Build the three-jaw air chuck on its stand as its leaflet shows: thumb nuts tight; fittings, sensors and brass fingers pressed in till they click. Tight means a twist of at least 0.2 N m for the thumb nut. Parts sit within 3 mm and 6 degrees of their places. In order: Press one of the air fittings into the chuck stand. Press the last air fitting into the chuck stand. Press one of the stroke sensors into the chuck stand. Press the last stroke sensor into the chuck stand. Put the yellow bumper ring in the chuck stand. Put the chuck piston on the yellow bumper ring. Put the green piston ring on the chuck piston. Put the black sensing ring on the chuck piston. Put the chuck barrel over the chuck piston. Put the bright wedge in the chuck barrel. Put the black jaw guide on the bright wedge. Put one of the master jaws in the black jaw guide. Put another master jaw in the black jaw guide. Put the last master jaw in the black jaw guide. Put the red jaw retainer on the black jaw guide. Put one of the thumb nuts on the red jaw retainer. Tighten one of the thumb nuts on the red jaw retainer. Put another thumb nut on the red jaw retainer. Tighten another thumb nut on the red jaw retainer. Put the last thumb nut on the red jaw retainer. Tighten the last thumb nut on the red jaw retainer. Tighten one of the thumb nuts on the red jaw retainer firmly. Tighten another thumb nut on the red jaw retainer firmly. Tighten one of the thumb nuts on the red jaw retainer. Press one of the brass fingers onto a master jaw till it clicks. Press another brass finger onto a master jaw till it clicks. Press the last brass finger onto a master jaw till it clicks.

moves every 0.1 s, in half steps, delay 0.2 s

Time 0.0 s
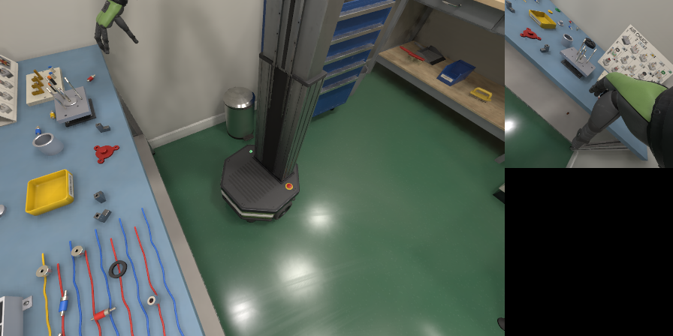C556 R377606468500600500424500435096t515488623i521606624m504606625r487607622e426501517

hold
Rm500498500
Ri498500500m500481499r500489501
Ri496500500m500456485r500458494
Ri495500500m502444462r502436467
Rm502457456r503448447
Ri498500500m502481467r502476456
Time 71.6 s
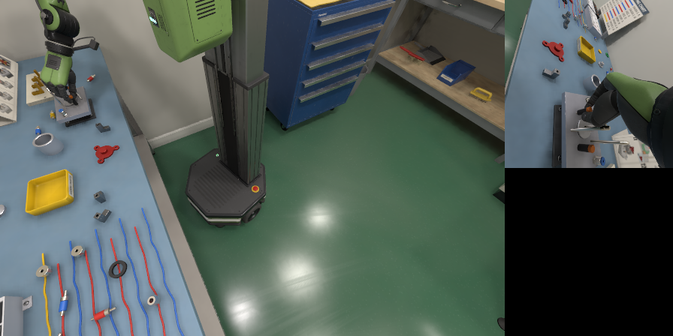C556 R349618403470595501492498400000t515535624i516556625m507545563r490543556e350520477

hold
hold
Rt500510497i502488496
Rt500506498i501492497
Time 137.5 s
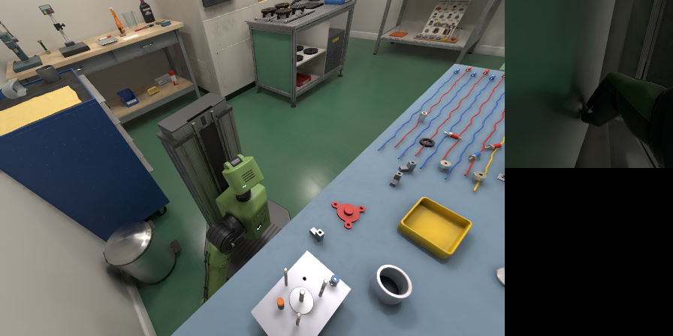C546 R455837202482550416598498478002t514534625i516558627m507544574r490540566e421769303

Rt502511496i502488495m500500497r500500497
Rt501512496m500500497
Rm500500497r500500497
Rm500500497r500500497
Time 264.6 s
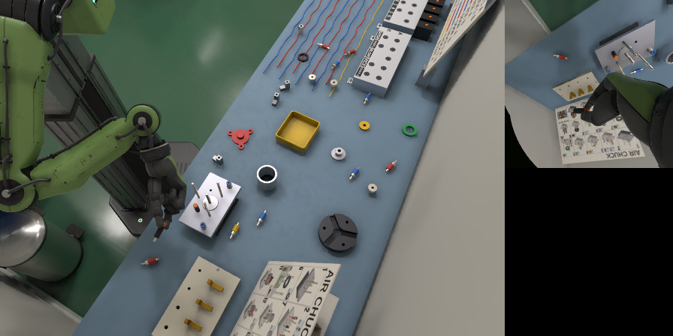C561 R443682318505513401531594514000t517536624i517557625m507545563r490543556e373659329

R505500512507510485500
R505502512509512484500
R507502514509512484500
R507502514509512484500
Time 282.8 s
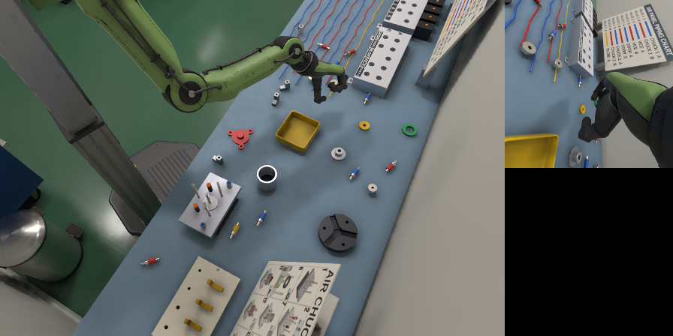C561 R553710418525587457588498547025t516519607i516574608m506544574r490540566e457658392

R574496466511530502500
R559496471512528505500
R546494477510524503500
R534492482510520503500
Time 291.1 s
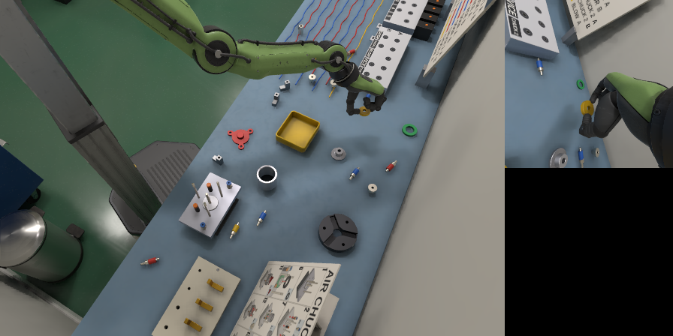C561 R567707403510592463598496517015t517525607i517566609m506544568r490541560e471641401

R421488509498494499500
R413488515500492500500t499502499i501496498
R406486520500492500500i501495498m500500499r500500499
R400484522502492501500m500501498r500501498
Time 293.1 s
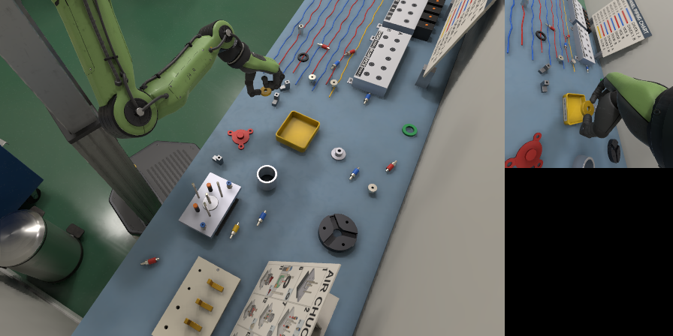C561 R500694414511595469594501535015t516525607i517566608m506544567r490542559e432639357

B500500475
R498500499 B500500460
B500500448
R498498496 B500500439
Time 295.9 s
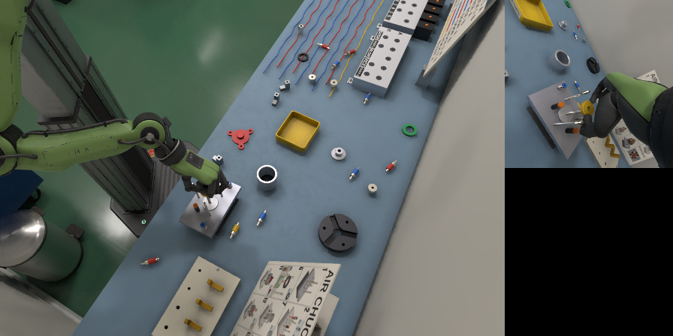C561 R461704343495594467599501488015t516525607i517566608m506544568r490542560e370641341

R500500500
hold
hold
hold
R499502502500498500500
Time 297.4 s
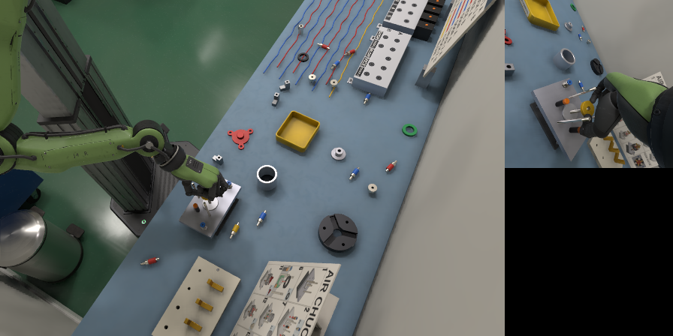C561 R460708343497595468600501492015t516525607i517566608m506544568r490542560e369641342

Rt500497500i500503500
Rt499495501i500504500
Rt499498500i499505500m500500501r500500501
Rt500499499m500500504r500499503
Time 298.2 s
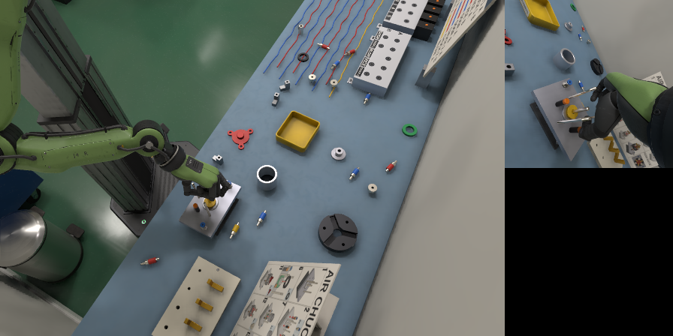C561 R460708343497595468600501492022t516521606i516573608m506543572r490541564e369641342

hold
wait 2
R502486501500504500500
R502474501500508500500
R502468501500508500500
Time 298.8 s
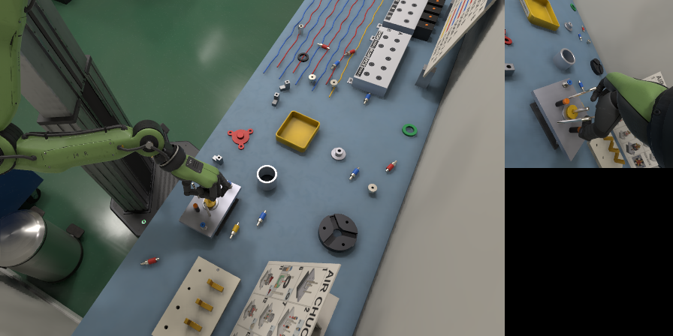C561 R460707343497595468600501492022t516521606i517572607m506544574r490541566e369641342

R500472500499508502500
R500484500500506500500
R500494500
hold
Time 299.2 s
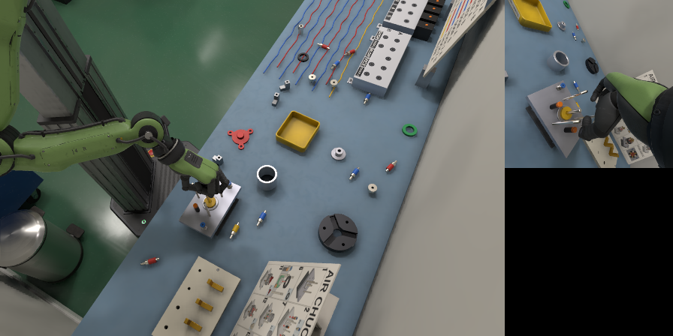C561 R460701343495594468599501485022t516521606i517572607m506544574r490541566e370639340

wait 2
Rt501499504i499504506
Rt501490513i498514514
Rt501478517i498526516
Rt501471512i500528509
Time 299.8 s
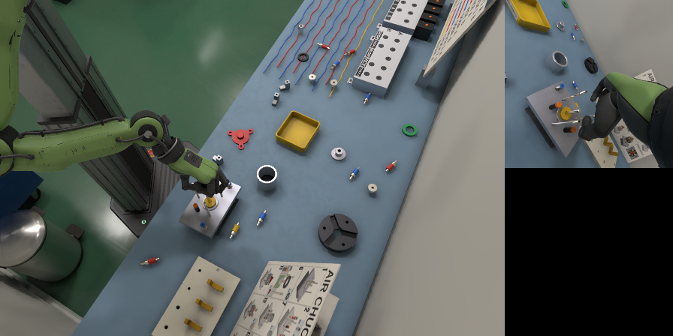C561 R460701343495595468599500485023t516521607i516573609m506544574r490541566e370639339

Rt501476505
Rt498487500
Rt497495499
hold
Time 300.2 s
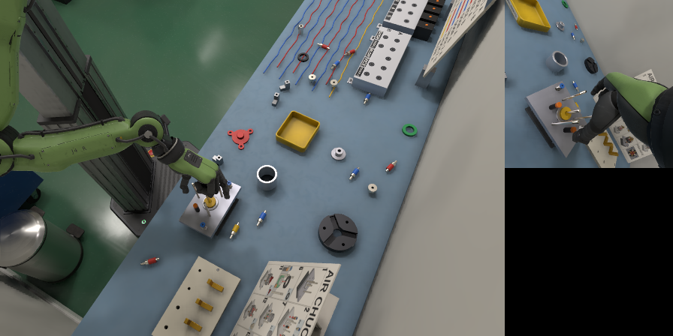C561 R460701343495595468599500485069t518491624i515605624m506544574r490541566e370639339

hold
hold
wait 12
R502486501500508500500t500512502i500487502
R502470501500516500500t500518502i500481502
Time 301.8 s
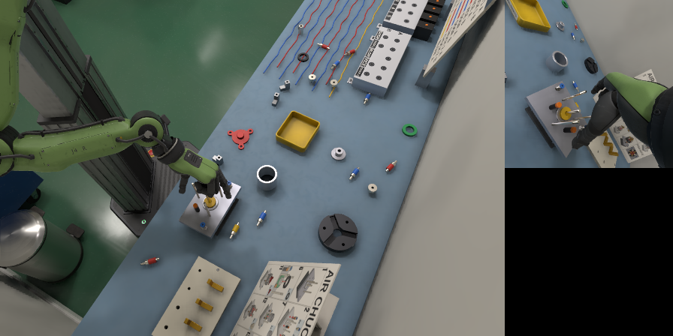C561 R460701343495595468599500485072t515488623i515605623m506544574r490541566e370639339

R503460500500522500500
R503460500499524502500t500511500i500487500
R502464501499522502500t500511500i500488500
R500470500500518500500t500513500i500488500
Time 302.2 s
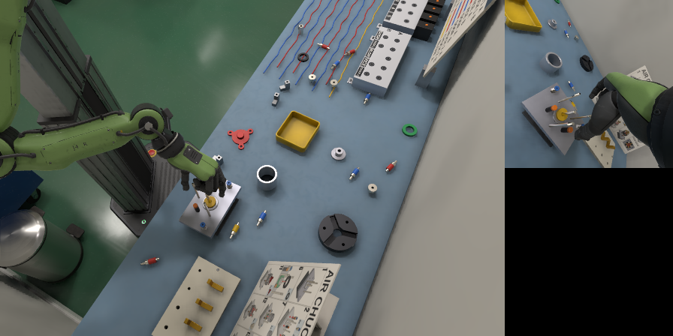C561 R460696343492595469597501476048t515503625i515588625m506544574r490541566e372639338

R500482500500510500500t500511500i500495500
Rt500508500i500495500
Rt500501499i500495499r500500499
Rt500500499i500498500r500499500
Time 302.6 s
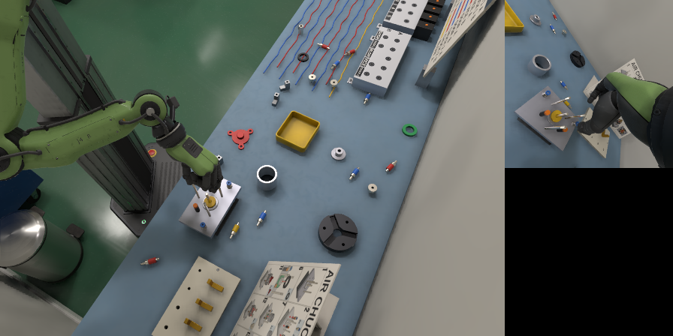C561 R461690343488595470593501463028t515516625i515576625m506544574r490541566e375640338

Rt500501500i500498500
Ri500501500 B500500507
Rt500503500i500497500 B500500520
Rt500501500i500501500 B500500537
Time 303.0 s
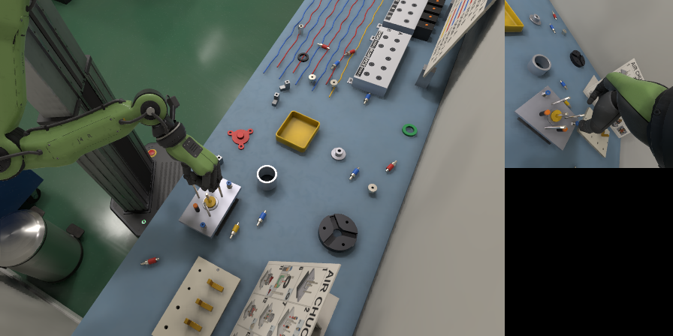C561 R460690343487594470593501463025t515519624i515573625m506544574r490540566e375640339

B500500550
R503500503 B500500561
B500500569
B500500574
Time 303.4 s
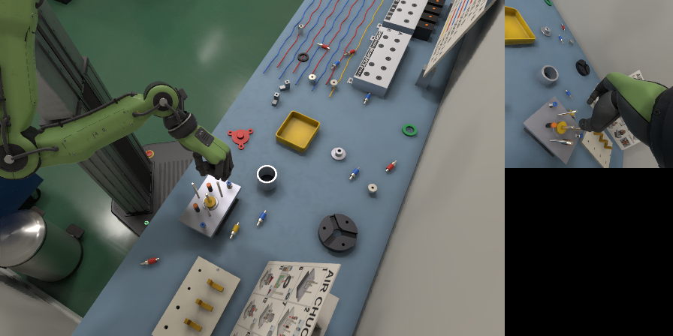C561 R469690352490595469596501472023t515521624i516573625m506544574r490540566e384640339

R502498501 B500500575
B500500573
B500500568
B500500561
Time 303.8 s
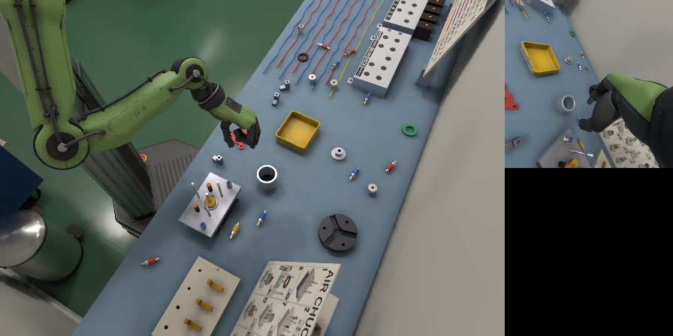C561 R485690374497594467600501493023t515521624i515574625m506544574r490540566e405640344

B500500550
R498500499 B500500537
B500500522
R497500497
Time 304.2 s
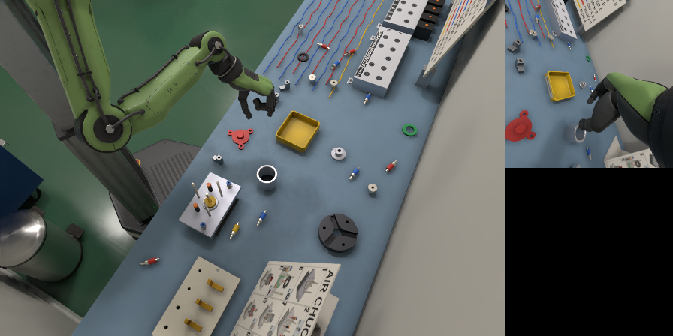C561 R496690397503594467599501513023t515521624i515574625m506544574r490540566e424640353

hold
hold
R500500500
hold
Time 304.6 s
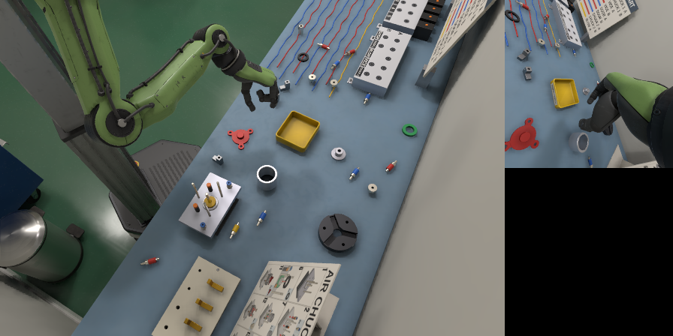C561 R497690400504594467599501515023t515521624i515574625m506544574r490540566e425640353

R500500500
hold
hold
R520510496498496499500
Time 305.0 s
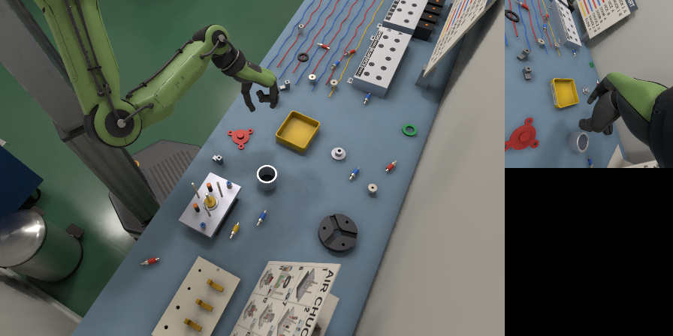C561 R497690400504594467599501515023t515521624i515574625m506544574r490540566e425640353

R542522494494492498500
R563532491493486496500
R576538486491484495500
R584540479488482495500
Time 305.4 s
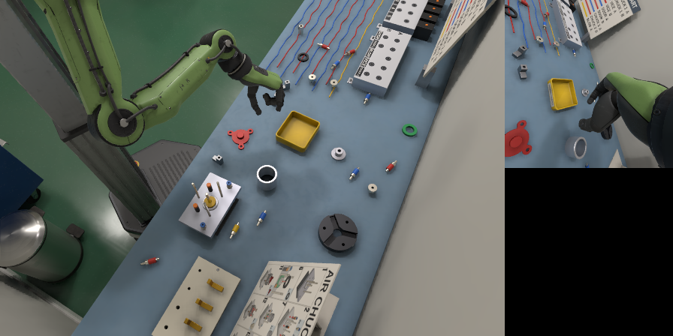C561 R503693399506594465598500519023t515521624i515574625m506544574r490540566e426641354

R588542478487480494500
R590544475488478492500
R590544475487478491500
R586542474485476493500
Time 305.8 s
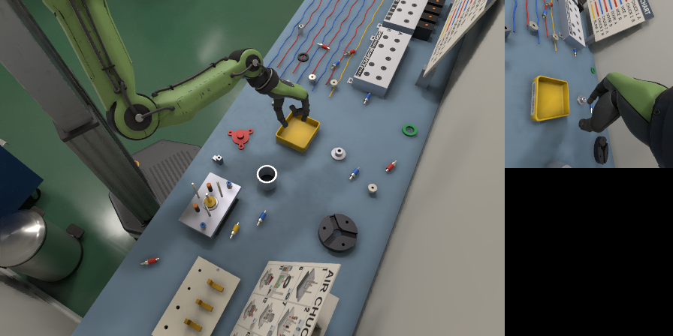C561 R521702395515590459595499532023t515521624i515574625m506544574r490540566e432646361

R583540474484476491500
R573538476484476491500
R561532481485480493500
R547526485488482492500
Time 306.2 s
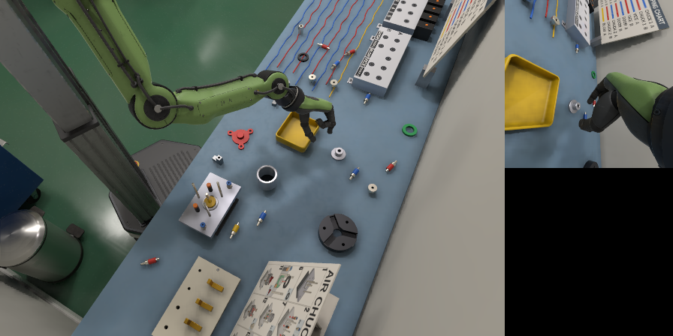C561 R541712389528583452587499550023t515521624i515574625m506544574r490540566e442649373

R538522490490484494500
R528518492491488495500
R520512496493492496500
R510504498497496497500
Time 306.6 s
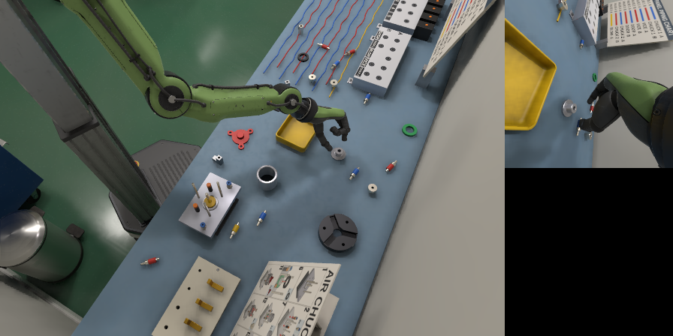C561 R549718386537578449581500559023t515521624i515574625m506544574r490540566e448650380

R503500500
hold
hold
hold
R502514501500498500500
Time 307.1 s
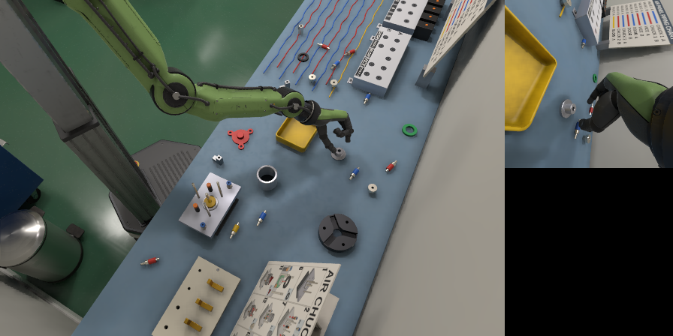C561 R551718386539577449580500560023t515521624i515574625m506544574r490540566e449650381

R503528503500496500500
R502536504500496500500
R502536504500496500500
R502532501
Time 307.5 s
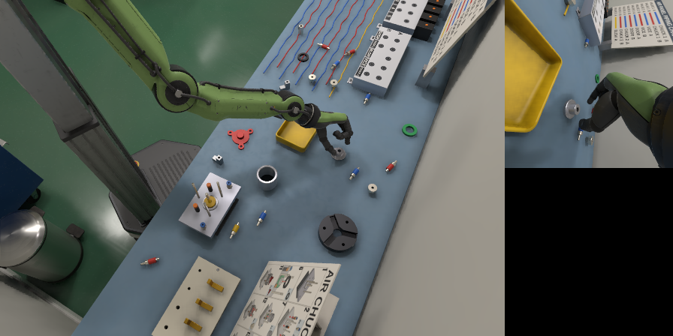C561 R551723386540577450578500562023t515521624i515574625m506544574r490540566e450650384

R500522500
R499512502
hold
R500500500
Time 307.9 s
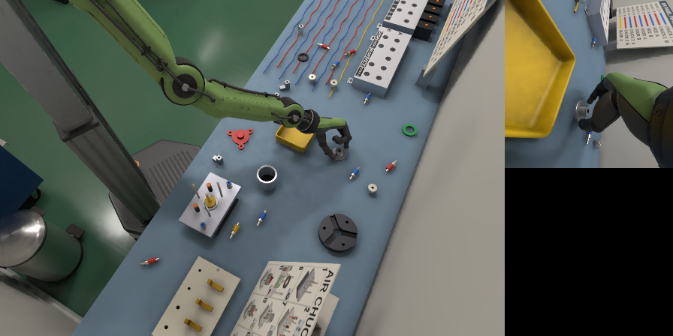C561 R551728387540577450578500563023t515521624i515574625m506544574r490540566e453650388

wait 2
Rt500504500i500496500
Rt500505500
Ri500496500
Rt500504500i500496500
Rt500504500i500496500
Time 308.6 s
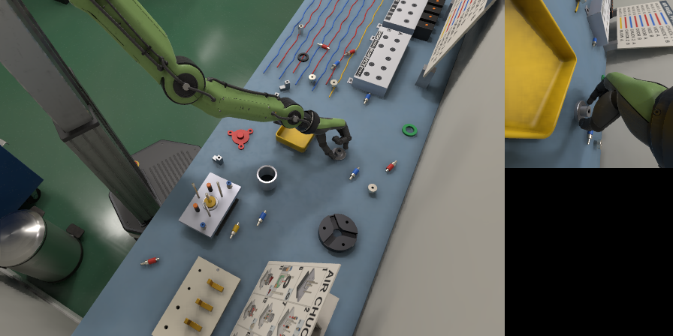C561 R551728387540577450578500563018t515524624i516571625m506544574r490540566e453650389

Rt500504500i500496500
Rt500504500i500495500
Rt500504500
Rt500501500i500495500
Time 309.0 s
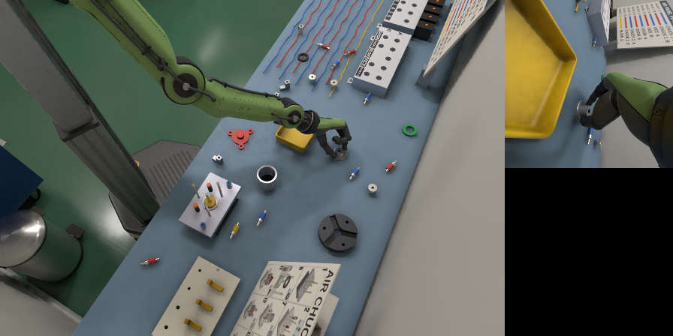C561 R551728387540577450578500563012t515528624i516567625m506544574r490540566e453650389

Rt500505498i500495498
Rt500511496i501489496m500500497r500500497
Rt501518494i502484494
Rt501517495i502485495m500500497r500500497
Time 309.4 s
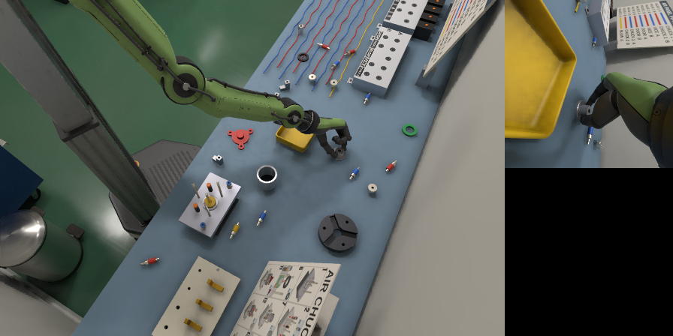C561 R551728387540577450578500563010t515529625i515564626m506544574r490540566e453650389

Rm500500497r500500497
Rm500500497
Rm500500497r500500497
hold
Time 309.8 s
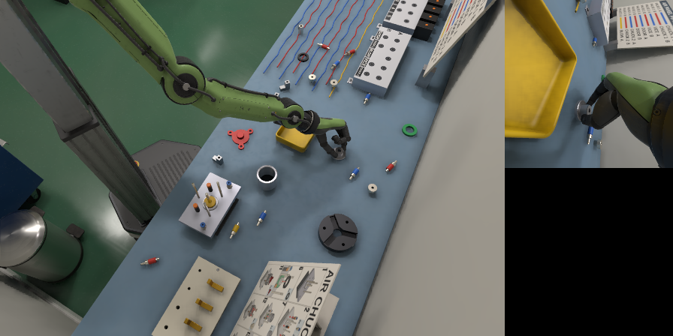C561 R551728387540577450578500563008t515531624i515563625m506544570r490540562e453650389

R500498500m500500497r500501497
R500486500
R497470497500502500500
R484462479502510504500m500500497r500501498
